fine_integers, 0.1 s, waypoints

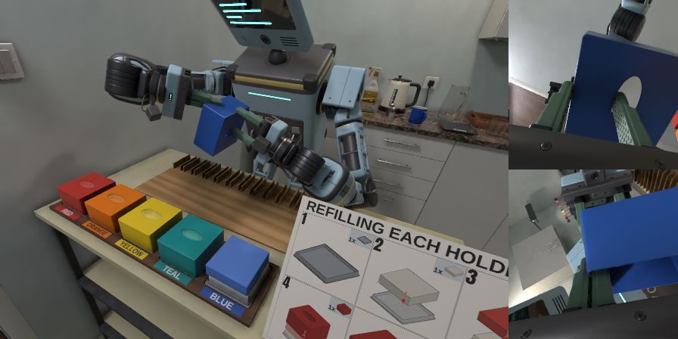R 497 8 1184, -62 73 -27, 0 -34 -94, 1. L 469 54 1143, 0 -94 35, -1 -35 -94, 47. Base. Camera 988 368 1339, -78 -39 -49, -47 88 5
49667,812,118383,-18378,-4459,6456,149,46941,5427,114272,63,-17878,25792,4680,0,0,0

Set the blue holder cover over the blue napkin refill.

49668,757,118486,-18258,-4481,6426,1549,46988,5487,114292,129,-17879,25904,4094,-13,8,7
